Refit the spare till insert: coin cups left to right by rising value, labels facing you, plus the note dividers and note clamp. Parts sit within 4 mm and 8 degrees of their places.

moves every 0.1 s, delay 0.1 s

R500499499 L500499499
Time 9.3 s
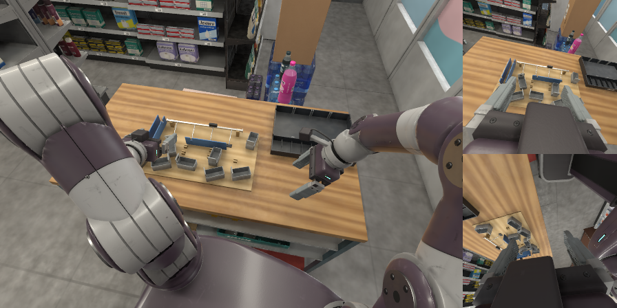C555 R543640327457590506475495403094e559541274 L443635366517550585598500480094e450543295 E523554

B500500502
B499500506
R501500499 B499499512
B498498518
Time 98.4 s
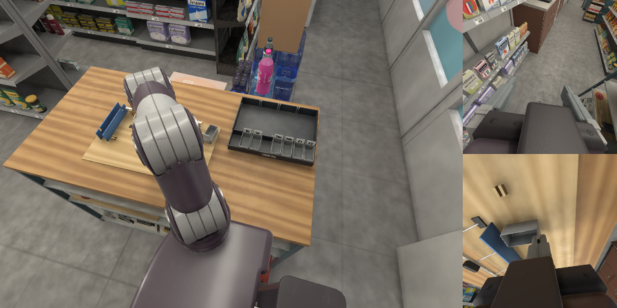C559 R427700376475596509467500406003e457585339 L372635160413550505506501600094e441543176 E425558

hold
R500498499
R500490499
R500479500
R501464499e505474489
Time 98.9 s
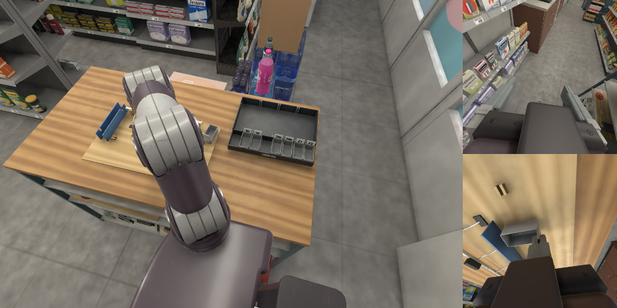C559 R427697376475596509467500406003e457584338 L372635160413550505506501600094e441543176 E425558

R503454499500498500500
R512457499499492500500
R522469500499484500500
R530483500499477499500
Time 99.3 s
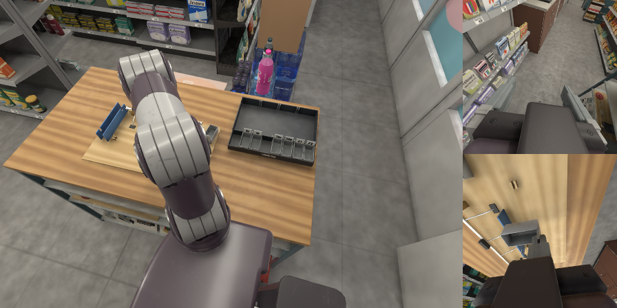C559 R431681376474596507475501403003e461572333 L372635160413550505506500600094e441543177 E425558

R533493500499472499500
R534498500499471500500
R535500499500470500500
R535500499500470500500
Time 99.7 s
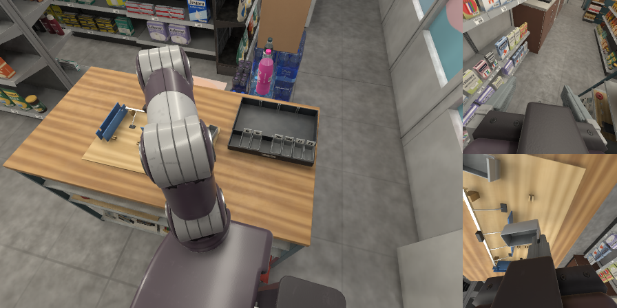C559 R444678376473596497514500401003e469570334 L372635160413550505506501600094e440543176 E425558

R535500499500470499500
R535500501500470499500
R535500501500470499500
R536499502500471499500
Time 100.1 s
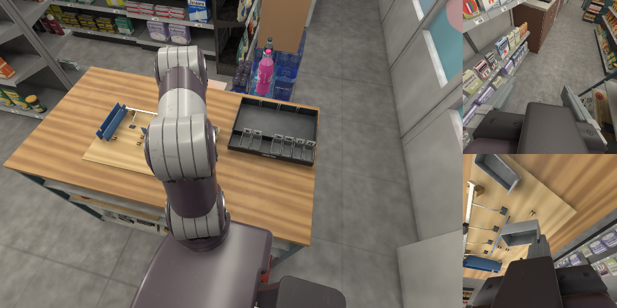C559 R459678376478597486555501417003e476571337 L371635160413550505506500600094e440543176 E425558

R536500503500471499500e513501514 Le500500501
R536500504500470500500
R536500504500470500500
R536500505500470499500
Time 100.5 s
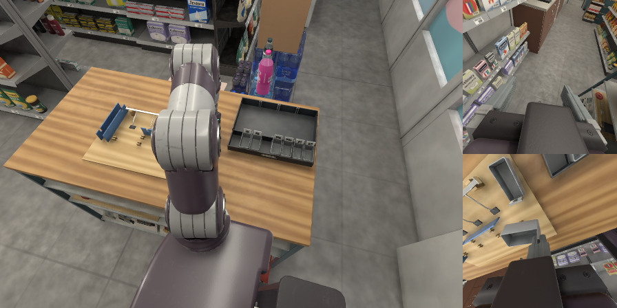C559 R474678378485597479585501448003e481573342 L371635160413550505506500600094e440544176 E425558

R536500506500470499500
R536500506500470499500
R536499507500470499500
R536499508500470499500
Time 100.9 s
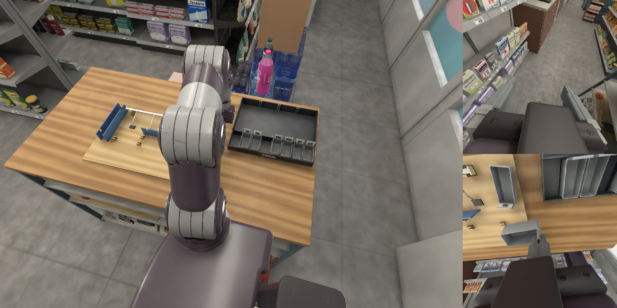C559 R490678380496597474599501489003e486576345 L371635160413550505506500600094e440544176 E425558

R537499510501470499500
R536500511501470499500
R536500511500470500500
R536500512500470500500
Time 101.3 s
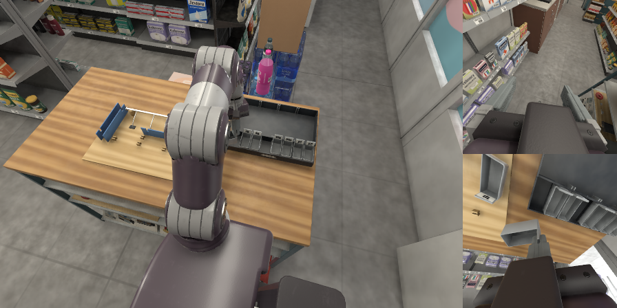C559 R505678385507597476595501532003e491578347 L371635160413550505506501600094e440544176 E425558

R536499513501470499500
R536500513501470499500
R535499513501470499500
R535500514501470499500
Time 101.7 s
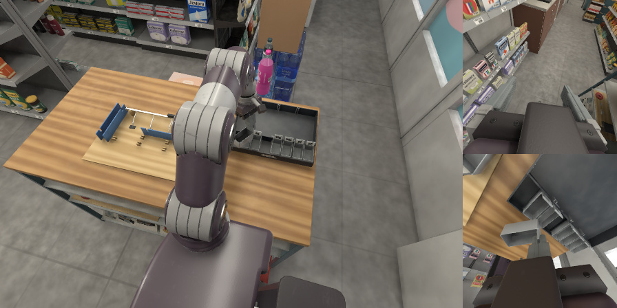C559 R521679390517597481572501569003e496580348 L371635160413550505506501600094e440544176 E425558

R535500515501470499500
R533504514500471500500
R529508513500474500500
R520511509501483499500
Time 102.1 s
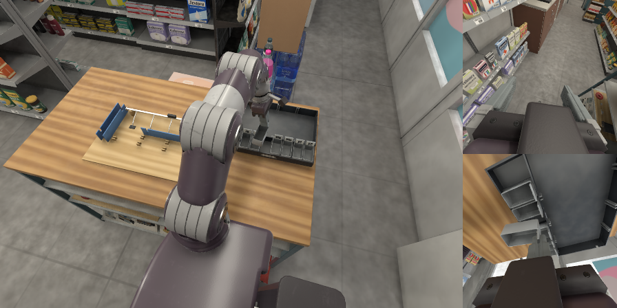C559 R535680396523597490537501593003e502583349 L371635160413550505506501600094e440544176 E425558

R510512504501492499500
R503507500501497499500
hold
R500499499
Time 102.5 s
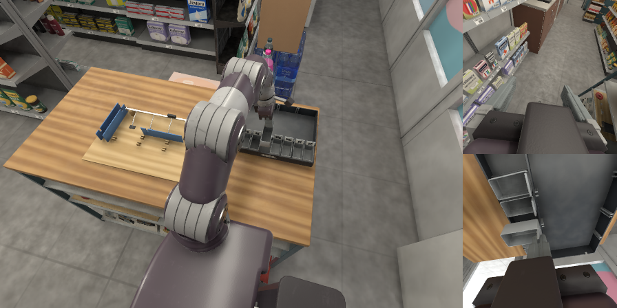C559 R539684398525597494526500597003e505587350 L371635160413550505506501600094e440544176 E425558

hold
R500500499
R500505499500500501500
R501511497
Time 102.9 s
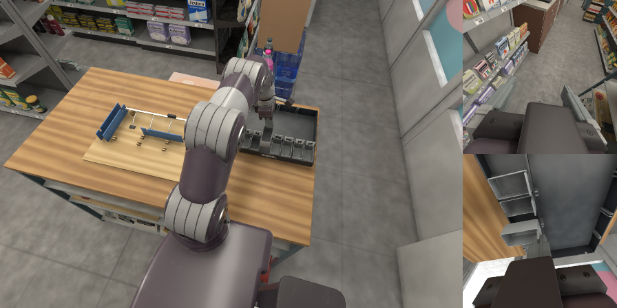C559 R539684398525597494526500597003e505587350 L371635160413550505506501600094e440544176 E425558

R502515497
R501516498
R500515499501500500500
R500514499
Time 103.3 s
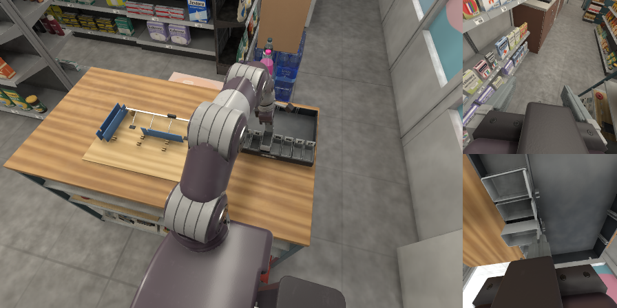C559 R540691397524597493526500597003e506592351 L371635160413550505506501600094e440544176 E425558

R500514499
R499515499
R499513499
R499510499
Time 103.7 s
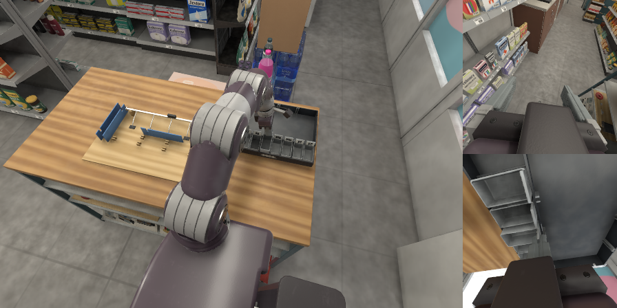C559 R540698397524597494526500597003e507597352 L371635160413550505506501600094e440544176 E425558

R499507499
R499504499
hold
hold
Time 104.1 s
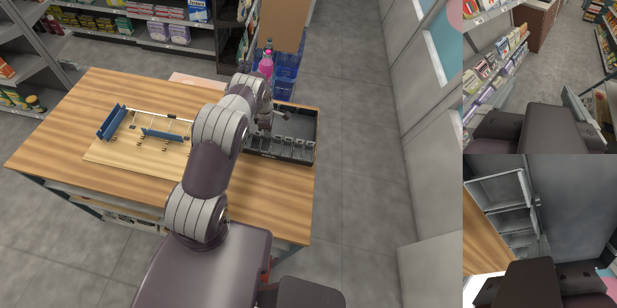C559 R540701397524597494526500597003e507600352 L371635160413550505506501600094e440544176 E425558

R499500499500500500512
R500498499
R500488499
R498476499500500501515
R487465499501501503500
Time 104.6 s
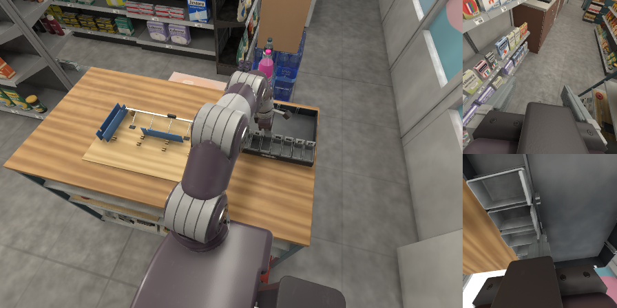C559 R540698397524597494526500597003e507598352 L371635160413550505506501600094e440544176 E425558

R474463498502502505500
R458474498503503509500
R446489498504503512500
R441496498505503514500
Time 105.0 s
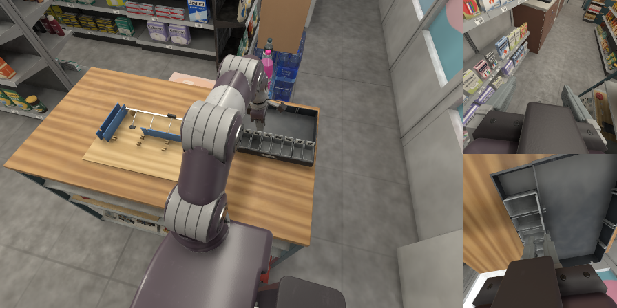C559 R527686397515599497529498596018e503585349 L371635160413550505506501600094e440544177 E425558

R441498497504504515500
R441499497504504515500
R440499498505504515500
R441498498505504516500
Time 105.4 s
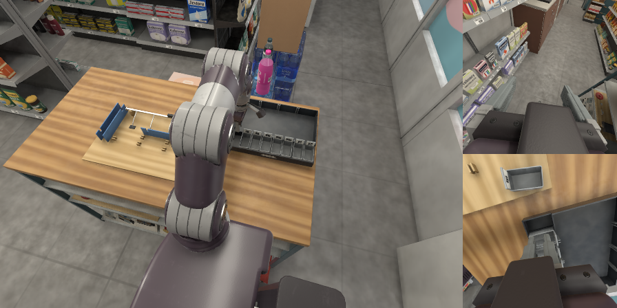C559 R502686397495600504534498594018e495579347 L371635160413550505506501600094e440544176 E425558

R441499498504503516500
R443504497504503515500
R449509497504503514500
R466513498502502510500
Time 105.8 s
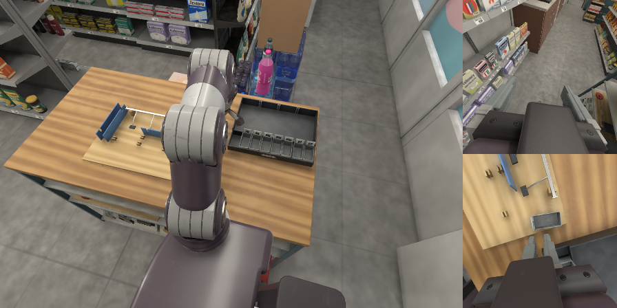C559 R478687396475596512539499592018e488578346 L371635160413550505506501600094e440544176 E425558

R484515499501501505500
R495510499
hold
hold
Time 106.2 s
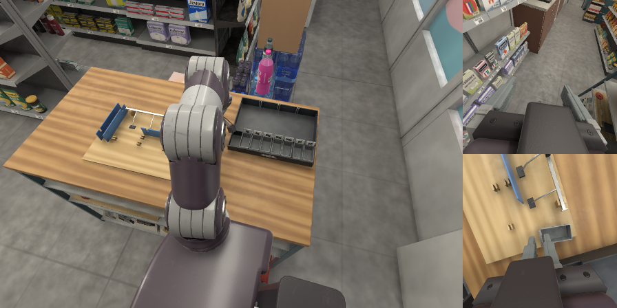C559 R471692396469594513540500592018e486583346 L371635160413550505506501600094e440544176 E425558

hold
R499504500
R500509500
R500512500
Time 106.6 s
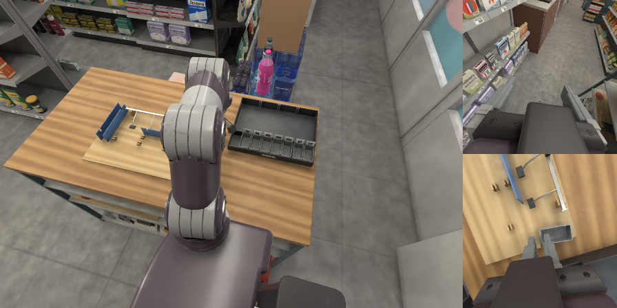C559 R471693396468594513540500592018e486584347 L371635160413550505506500600094e440544177 E425558

R501513500
R500512499
R500509498
R500505499
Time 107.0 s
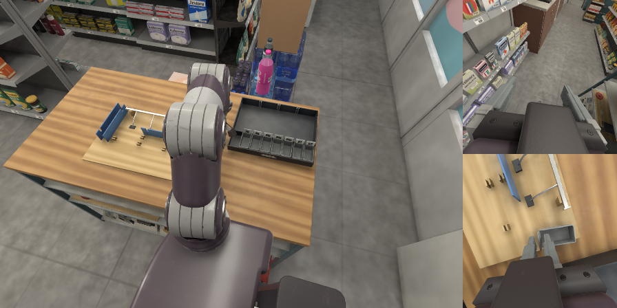C559 R471699396468594513540500592018e486588348 L371635160413550505506501600094e440544176 E425558

R500503499500500500482
hold
hold
hold
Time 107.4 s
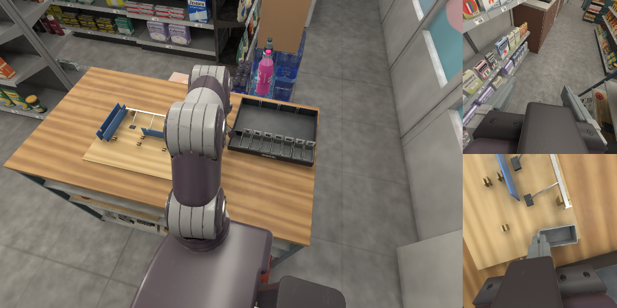C559 R472700396468594513540500592003e486590349 L371635160413550505506501600094e440544176 E425558

R500497499
R500490499
R500479500
R500464499
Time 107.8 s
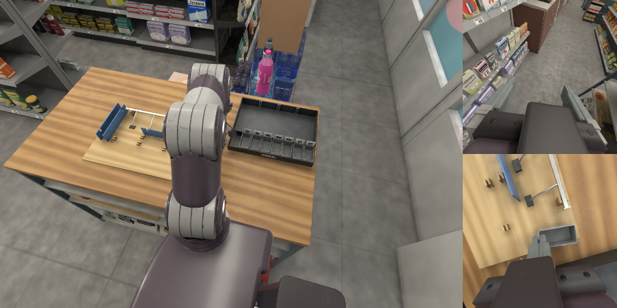C559 R472698396468594513540500592003e486588348 L371635160413550505506501600094e440544176 E425558

R502454500500501500500
R512458503500507500500
R524468507500515500500
R533481512500522500500
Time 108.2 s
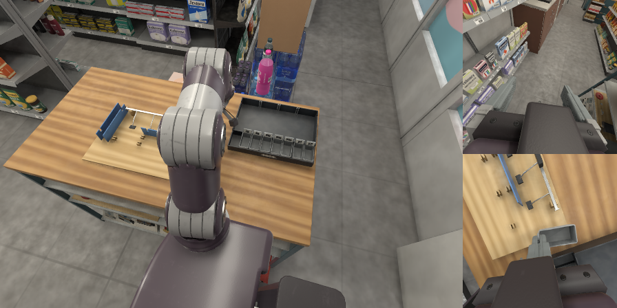C559 R475681397470594516547500588003e487576343 L372635160413550505506501600094e441544177 E425558

R538491515500527500500
R539498516500529500500
R539499515500530499500
R538499512500530499500
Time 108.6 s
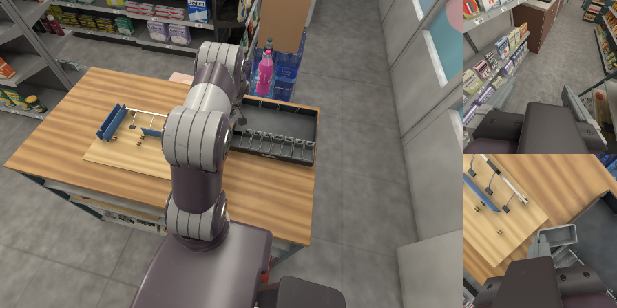C559 R491677403477594526577501564003e493573342 L371635160413550505506501600094e440544176 E425558

R538499511500529499500
R538499509500529499500
R538499507501529499500
R537499505501530499500
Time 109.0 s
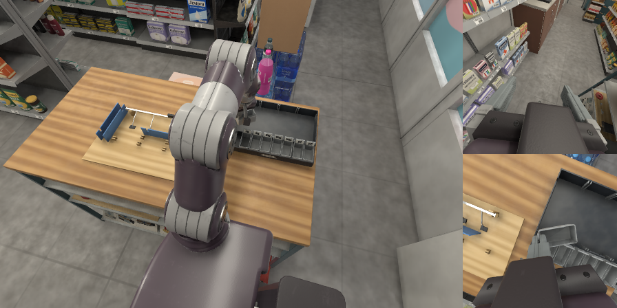C559 R508677408491594532597501525003e498573343 L371635160413550505506501600094e440544176 E425558

R535499503500530499500
R535499500500530499500
R534499498501529499500
R533500495501529500500
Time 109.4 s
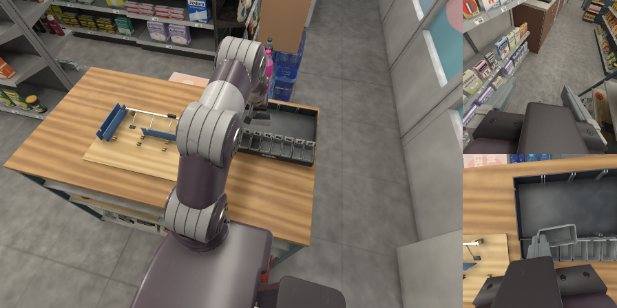C559 R523677408506594533598501482003e502573345 L371635160413550505506501600094e440544176 E425558

R532500492500530500500
R531499489500530499500
R531499487500530499500
R530499485500529499500
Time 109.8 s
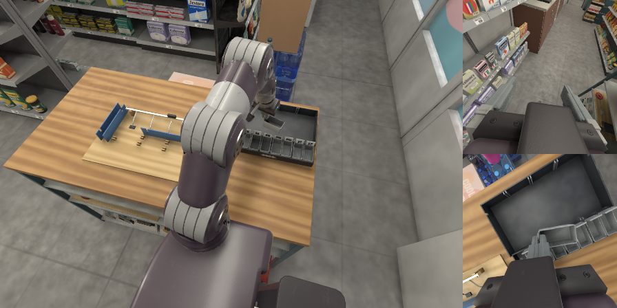C559 R537678405519594528581501442003e506573345 L371635160413550505506501600094e440544176 E425558

R529499483499529499500
R528499481499530499500
R526499479500530499500
R525499477500530499500
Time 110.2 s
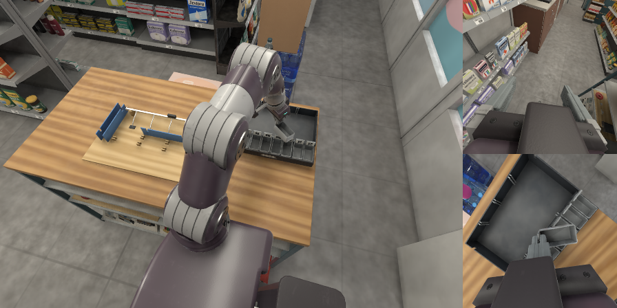C559 R549678397529594517549500413003e509575344 L371635160413550505506501600094e440544176 E425558

R525499475499530500500
R525499474499529500500
R523499473500529499500
R521502473500528499500
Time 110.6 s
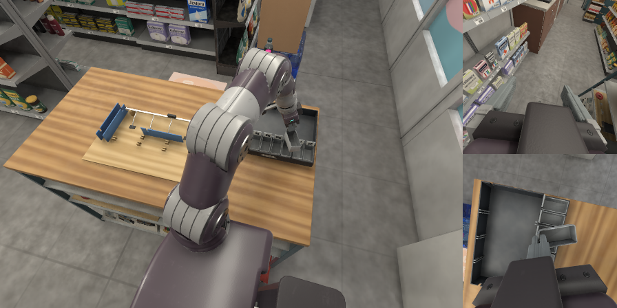C559 R560678387533594503508500400003e513577342 L371635160413550505506501600094e440544176 E425558

R519504475499526499500
R514507482499518500500
R508508491500509500500
R503506496500504499500
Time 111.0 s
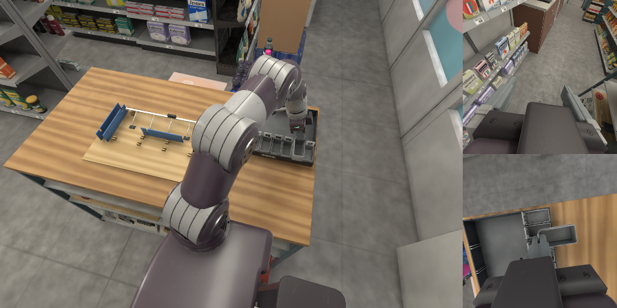C559 R567680378532594492476500403003e518580340 L371635160413550505506501600094e440544176 E425558

R500501498500501499500
hold
hold
hold
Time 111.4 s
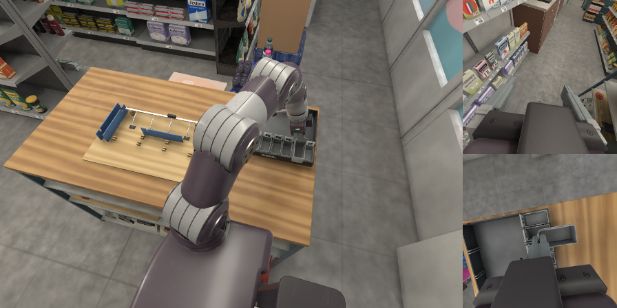C559 R568681378533594491474500403003e519582341 L371635160413550505506501600094e440544176 E425558

hold
B503499500
B511498500
B523496500
B536494500
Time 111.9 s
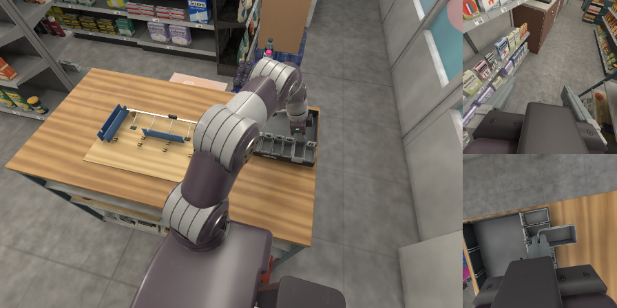C559 R567682378532594491474500403003e518582341 L371635160413549505506500600094e439544177 E425558

B546492500
B555491500
B560490500
B564489500
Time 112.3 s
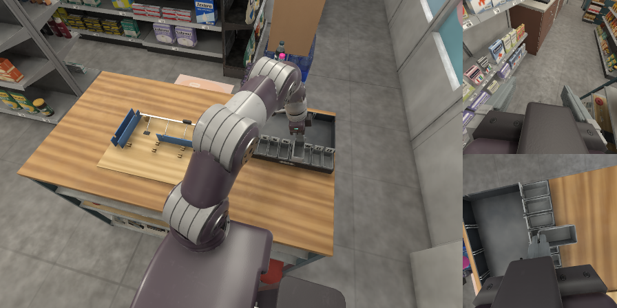C559 R567681378533594491474500403003e521581339 L371635160413550505506501600094e442544175 E425558

B564489500
B562489500
B557490500
B550491500
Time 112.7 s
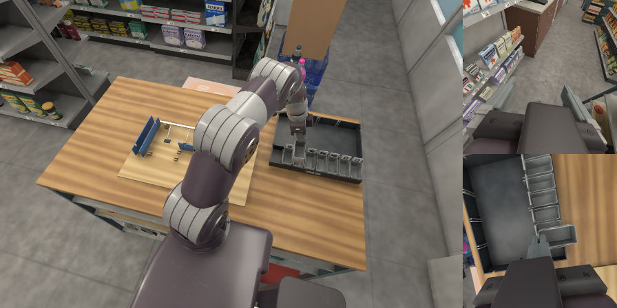C559 R568681378533594491474500403003e522582339 L372635160413550505506501600094e444544175 E425558

B541493500
B530495500
B518497500
hold
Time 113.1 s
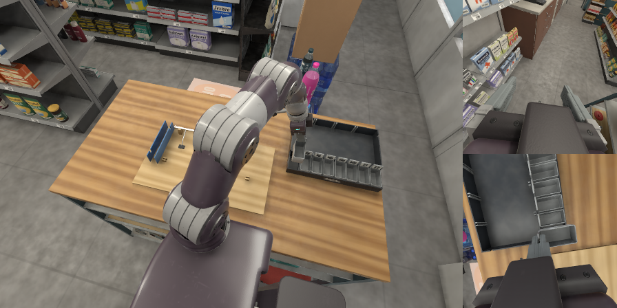C559 R569681377533594491474500403003e521582339 L372636160414550505506501600094e443544175 E425558

R503499498
hold
hold
hold
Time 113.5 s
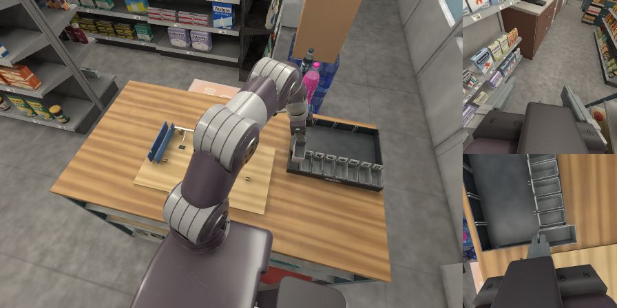C559 R567681378533594491474500403003e518581341 L371635160413549505506500600094e439544177 E425558

hold
hold
hold
hold
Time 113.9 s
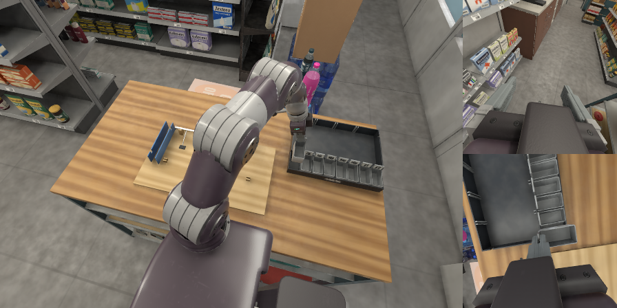C559 R568681378533594491474500403003e519582340 L371635160413550505506501600094e440544176 E425558

hold
hold
hold
hold
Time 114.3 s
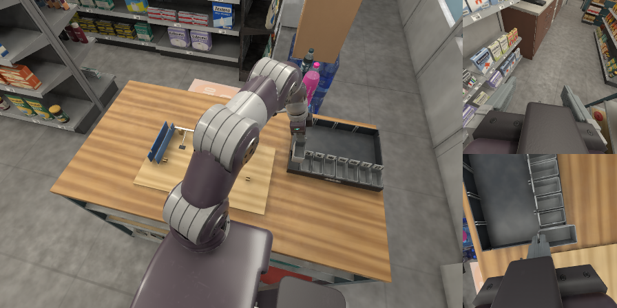C559 R568681378533594491474500403003e519582341 L371635160413550505506501600094e440544176 E425558

hold
R500506498
R500514498
R500520498
R500521499
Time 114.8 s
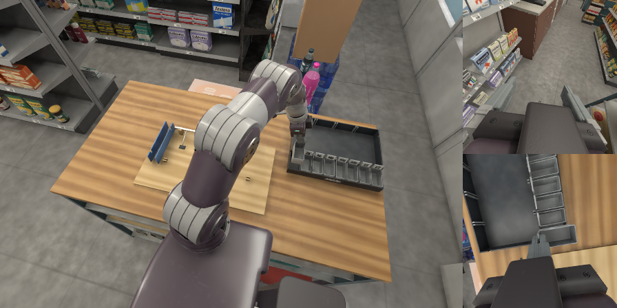C559 R568685378533594491474500403003e519584341 L371635160413550505506500600094e440544176 E425558

R499519499
R499516499
R499514499
R499514499501500500500
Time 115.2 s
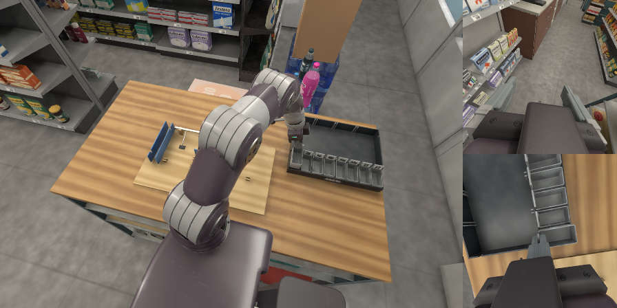C559 R568693377533594491474499403003e520590343 L371635160413550505506501600094e440544176 E425558

R499513499
R499510500
R498507499
R499504499
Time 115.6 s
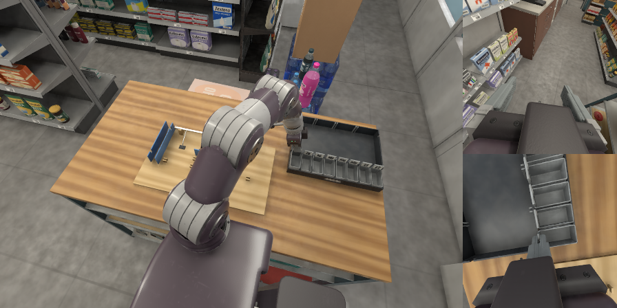C559 R568699377533594491474500403003e521595343 L371635160413550505506501600094e440544176 E425558

hold
R499499500
hold
hold
R499499499500500500512
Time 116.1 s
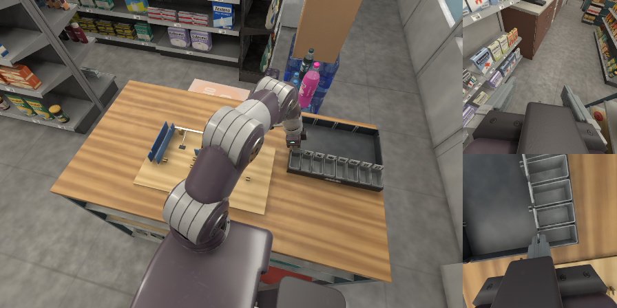C559 R568701377533594491474500403003e521596344 L371635160413550505506501600094e440544176 E425558

R499497499
R499487499
R497476500500500500505
R485467500500496501500
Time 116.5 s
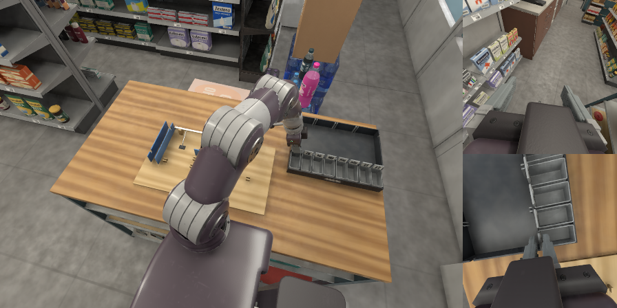C559 R568697377533594491474500403020e521594343 L371635160413550505506501600094e440544176 E425558

R470465501499492502500
R456475502498488503500
R446490503498484504500
R442498504498482504500
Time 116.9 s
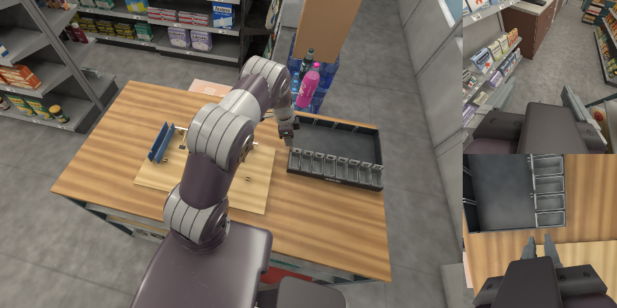C559 R554686379531595495487498401020e514581342 L371635160413550505506501600094e440544177 E425558

R441500504498482505500
R441500503498482505500
R441500503499482504500
R442500503499482504500
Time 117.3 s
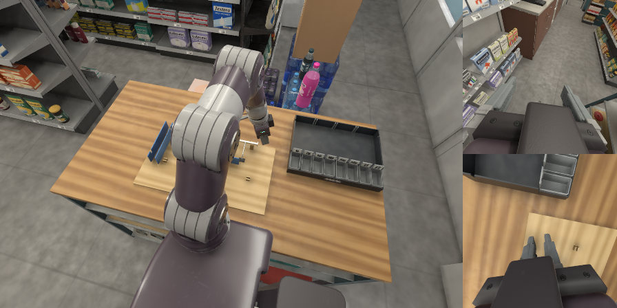C559 R530686381527596500514496401020e502575342 L371635160413550505506501600094e440544176 E425558

R442500503499481504500
R442500503500481503500
R442500504500481503500
R441500504500481503500
